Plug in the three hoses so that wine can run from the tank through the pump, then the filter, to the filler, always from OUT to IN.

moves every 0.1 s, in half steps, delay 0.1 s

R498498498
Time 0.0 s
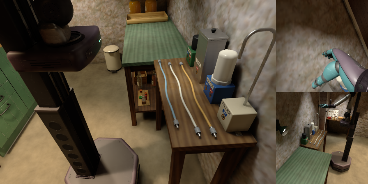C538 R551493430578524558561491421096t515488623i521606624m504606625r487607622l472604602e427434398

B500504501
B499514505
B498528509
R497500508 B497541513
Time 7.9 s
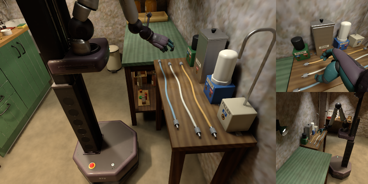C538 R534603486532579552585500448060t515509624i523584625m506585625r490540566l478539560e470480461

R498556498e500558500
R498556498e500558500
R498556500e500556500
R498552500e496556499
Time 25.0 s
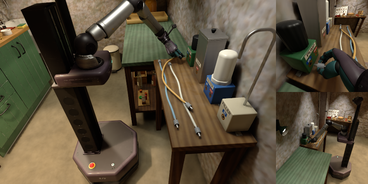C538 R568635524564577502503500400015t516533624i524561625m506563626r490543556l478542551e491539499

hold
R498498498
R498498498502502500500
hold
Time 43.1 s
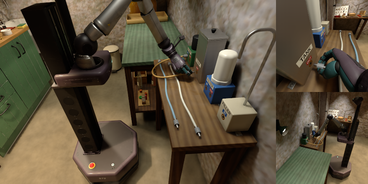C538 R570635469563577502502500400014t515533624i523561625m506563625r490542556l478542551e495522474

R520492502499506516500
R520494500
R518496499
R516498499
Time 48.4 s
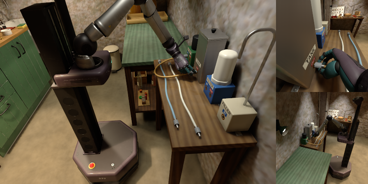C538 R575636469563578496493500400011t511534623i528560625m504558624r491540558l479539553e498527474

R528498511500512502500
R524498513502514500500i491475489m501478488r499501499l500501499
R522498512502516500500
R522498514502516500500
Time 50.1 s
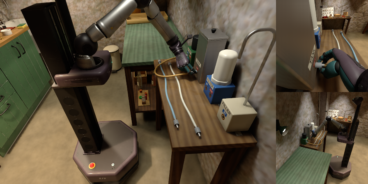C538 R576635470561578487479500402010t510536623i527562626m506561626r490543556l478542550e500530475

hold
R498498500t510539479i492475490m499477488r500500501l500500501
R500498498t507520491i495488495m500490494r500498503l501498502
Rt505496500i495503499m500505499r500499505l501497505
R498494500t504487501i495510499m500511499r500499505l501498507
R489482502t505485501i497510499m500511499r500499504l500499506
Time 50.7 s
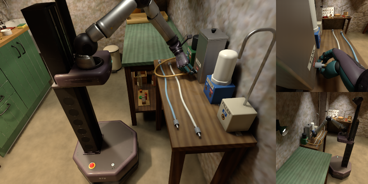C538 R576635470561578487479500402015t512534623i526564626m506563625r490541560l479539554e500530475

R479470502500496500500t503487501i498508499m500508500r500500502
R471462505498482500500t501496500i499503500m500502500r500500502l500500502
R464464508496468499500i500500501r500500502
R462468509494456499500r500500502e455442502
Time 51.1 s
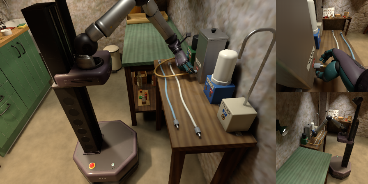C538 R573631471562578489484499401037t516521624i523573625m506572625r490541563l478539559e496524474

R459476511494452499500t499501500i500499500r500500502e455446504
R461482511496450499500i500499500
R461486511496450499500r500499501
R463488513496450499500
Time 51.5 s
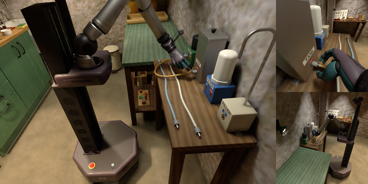C538 R567628474563578504510496401035t515522624i524572625m506572625r490541566l478539560e489516474

R463490511494450497500
R465494514496450497500
R465496512496450497500
R467496512496450497500
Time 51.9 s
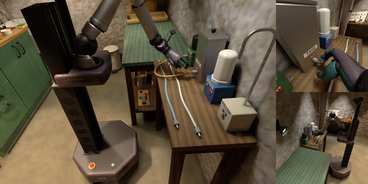C538 R562626477561577519537493407035t515522624i524571626m506572625r490540566l478539560e484511473

R467498512496450497500
R467498512496450497500
R467498514496450497500
R467500514497450495500
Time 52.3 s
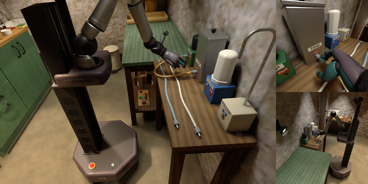C538 R557626479555577533560491421035t515522624i524571626m506572625r490540566l478539560e483508469

R469500515497450495500
R469500515497450495500
R470500517499448496500
R470500519499448496500
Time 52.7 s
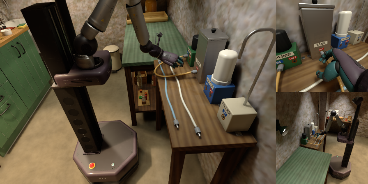C538 R552626482546577545579487440035t515522624i524571626m506572625r490540566l478539560e485508462

R470502519499448496500
R472502521499450494500
R471504523499450494500
R474506528501450494500
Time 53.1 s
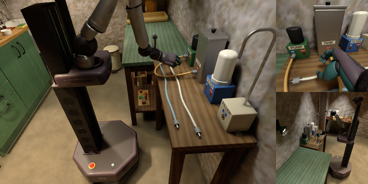C538 R547627486534576555592485464035t515522624i524571626m506572625r490540566l478539560e487509454

R478508530501448494500
R489512535501448494500
R502516535501452494500
R515520531501464496500
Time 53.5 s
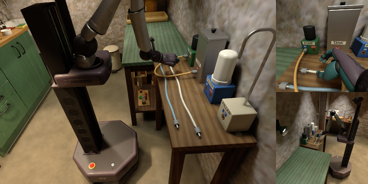C538 R544628492520575563598482491035t515522624i524571626m506572625r490540566l478539560e491512448

R523520527500476498500
R521514518
hold
hold
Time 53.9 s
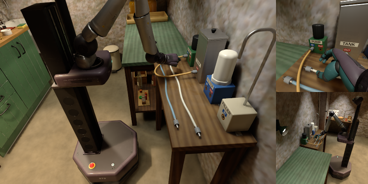C538 R547631496512575565598481504035t515522624i524571626m506572625r490540566l478539560e494516446

R500500500
hold
hold
hold
R499514504
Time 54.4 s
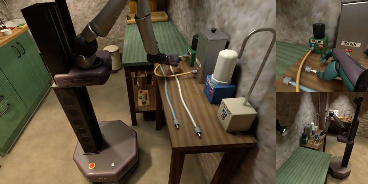C538 R548632496512575565598481504035t515522624i524571626m506572625r490540566l478539560e495516446

R498532510
R498552520
R498560530500498500500
R496552544e533548541
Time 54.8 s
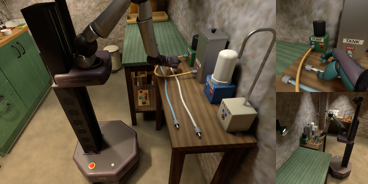C538 R548638499512575565598481504035t515522624i524571626m506572625r490540566l478539560e499522448

R496536554
R496522556
R496510552
R496504542
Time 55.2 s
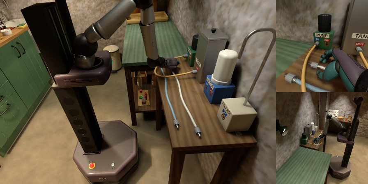C538 R548643507511575565598481505034t516523624i524571626m506572625r490540566l478539560e502527455

R494502531
R496502520t499499501
hold
Rt499498501
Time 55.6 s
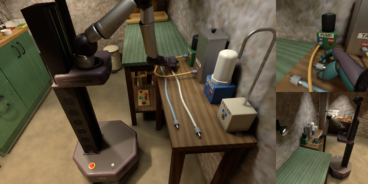C538 R547643512511575565598481505032t516524624i524571626m506572625r490540566l478539560e502527458

Rt498497501
Rt498496501
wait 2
Rt498505500i500494500m500496501
hold
Rt499506500i500494500m500496501
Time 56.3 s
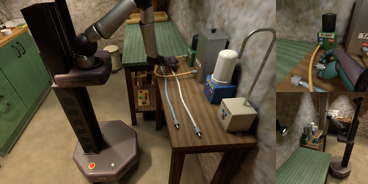C538 R547643512511575565598481505026t517527625i524567626m506569626r490540566l478539560e502527458

Rt498505500i500494500m500494500
Rt498505500i500494500m500494500
Rt498505499i500494499m500494499
Rt498501499i500499499m500494499
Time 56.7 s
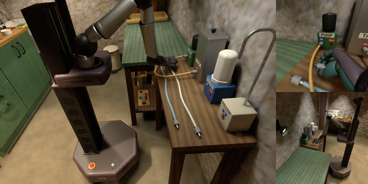C538 R547643512511575565598481505018t517530625i524562626m506563626r490540566l478539560e502527458

Rt499511497i499494498m500496498r500500499l500500499
Rt500521493i498490497m500492496r500500497l501500497
Rt501529489i498486495m500489494
R500498490t501524491i498488496m500490495r500500497l501501497
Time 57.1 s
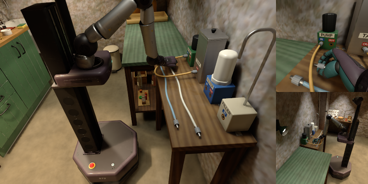C538 R547643512511575565598481505015t517532624i524561626m507562625r490540564l479539557e502527458

R500494476t500519494i498490497m499492497r500500497l501501498
R507484461r500500497l500500498
R515472450500504500500t501519494r500500497l500500498
R521466455500512500500m500491496r500500497l500500498
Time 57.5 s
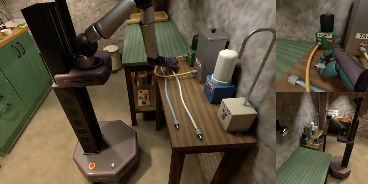C538 R548642507512575565598481505015t516532625i524562626m506563626r490540560l479540554e501526454

R520468471500526502500
R516474489499538504500r500501498l500501498
R514480501501546506500
R511482504501550506500
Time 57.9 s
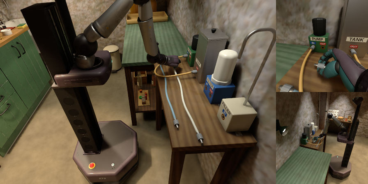C538 R552637504521575562598482488015t516532625i524562626m506563626r491541558l479541552e498521457

R511486506501552506500t502521492i498488496m499490495r499501499l500501499
R511486506501552506500t503524491i498487496m499488495
R511488506503552507500t503526490i498486495m499487494r499501499
R511490508503552505500r500501499
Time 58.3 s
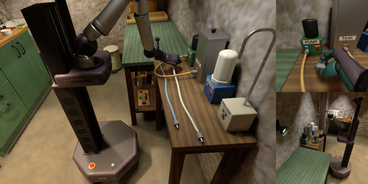C538 R555636505535576555591486461015t516532624i524561626m506563626r490541557l478542551e493518468

R511490508503552505500r500502499
R510492510503550505500t504526490
R512494510503550505500
R512496510503552505500
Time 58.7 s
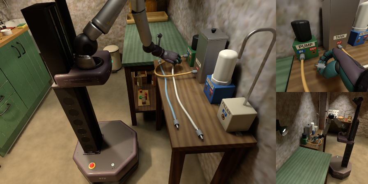C538 R557634506547576546577490438015t515532624i524561626m505563626r490543556l478542551e489518478

R512496510503552505500
R512496510503552505500
R512498510505552505500
R513500508505552505500t506526490
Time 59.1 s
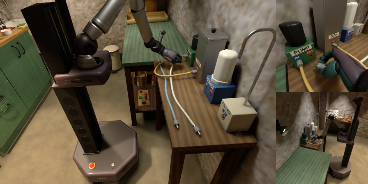C538 R560634508556576533557493418015t515532624i524561625m505563626r490543556l478542551e487520484

R513500508505552505500
R515500507506552503500
R515502507506552503500
R517500505506552503500
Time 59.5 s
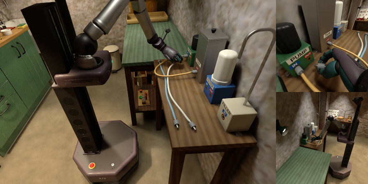C538 R563634509562576518533496406015t515532624i524561625m506564626r490543556l478542551e489524488

R519502506506552503500
R522502504506546503500
R522502502506534501500t508525490m500485493
R518500501504522501500
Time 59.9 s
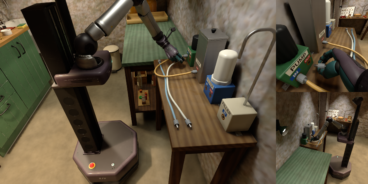C538 R567635509564577505508499400015t514533624i525561625m506564626r490543556l478542551e493531490

R513500498502512500500
R506498499
R502498498500504500500
hold
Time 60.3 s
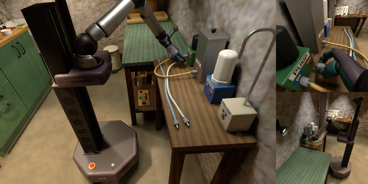C538 R569635509564577502503500400015t515533624i525561625m507564626r490543556l478542551e494533490

hold
hold
R502496500500510502500
R508496501501520504500t509525490m499484492
R511496504501528508500
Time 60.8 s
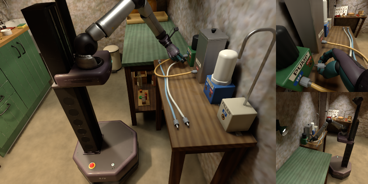C538 R569635509564577500501500400015t515533624i525561625m507564626r490543556l478542551e495534490

R513496505501530508500
R514496503499522506500
R516496501
R516496499
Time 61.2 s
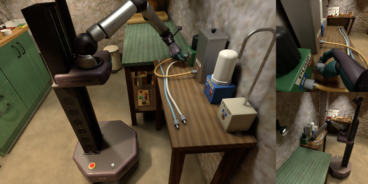C538 R572635510560579492487500401015t516533624i525561626m507564626r490543556l478542551e497540491

R516498499
hold
R506498499
hold
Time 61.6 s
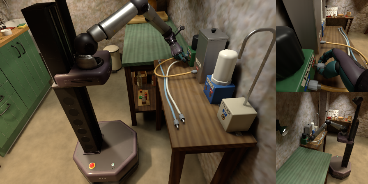C538 R574635510560579491486499401015t516533624i525561626m507564626r490543556l478542551e498542491

hold
hold
R506498499502504500500t510536483i495480492m498479488
R510498500502506500500t510542477i495477489m498475485
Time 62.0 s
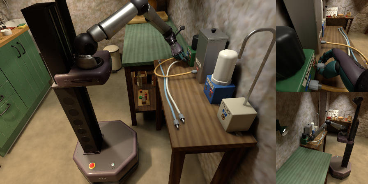C538 R574635510560579491486499401014t516533624i524561626m506564626r490543556l478542551e498542491

R516498499500508500500t511542476i496476489
R517498497m501477486
R517500497
hold
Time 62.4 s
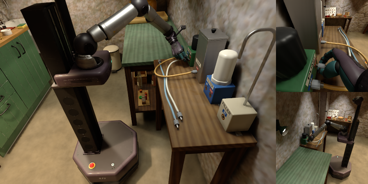C538 R575634511559580489483499401014t516534624i520562625m505563625r490543556l478542551e499544492

hold
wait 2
R511500496500504498500t510541477
R507500495500508498500t505542477i500476490m500478489
R507500497500510498500
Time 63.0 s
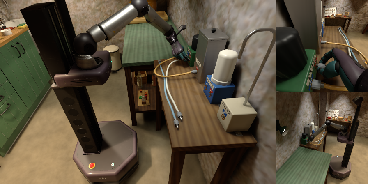C538 R575634511560580489482499402014t516534624i520562625m505563625r490543556l478542551e499545492

R507502497500512498500
R507504497
R509504498500508500500t511541477i503475489m507477487
R513504496
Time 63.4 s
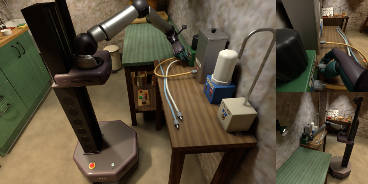C538 R576634511560579486478500403013t511534623i517562625m499564626r490543556l478542551e499547493

R515504497
R515504497
R515504497
Rt510540478m506477488
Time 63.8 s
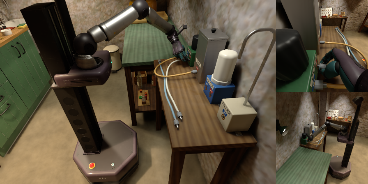C538 R576634511559579485476499403014t510535623i516563625m499564626r490543556l478542551e499548493

hold
hold
R509504494502498498500
R503504493502492498500
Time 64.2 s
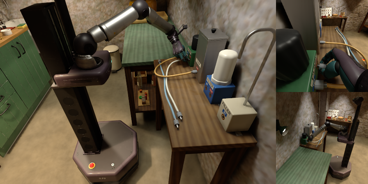C538 R577634511559579485476499403014t510535623i516563625m499565626r490543556l478542551e499548493

R499504492500488500500
R496504491500488500500
R492504490500488502500
R490504490500488502500
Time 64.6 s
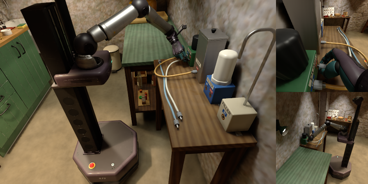C538 R576634511560579489482500402014t511535623i516563625m499564626r490543556l478542551e499544492

hold
hold
hold
hold
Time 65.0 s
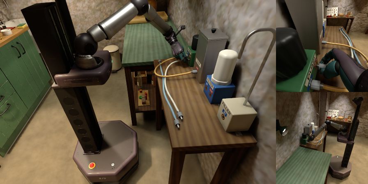C538 R575634510561579492487500401014t511534623i516562625m499564626r490543556l478542551e498542491

hold
R497500495
R499498496
R501498494
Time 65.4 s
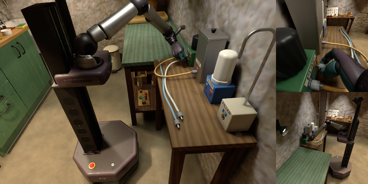C538 R575634510561579492487499401014t512534623i516562625m499564626r490543556l478542551e498541491

R501498494t508541477i503475490m506478488
R501498494500500500500
hold
Rt509541477i492483492m494473486
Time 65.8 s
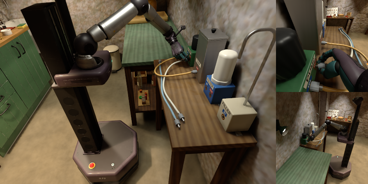C538 R575634509560579491486499401009t508536623i528552623m512567627r490543556l478542551e498541491

R501498504t514540477i492490495m492471484
hold
hold
Rt518539477i497486493m497470484
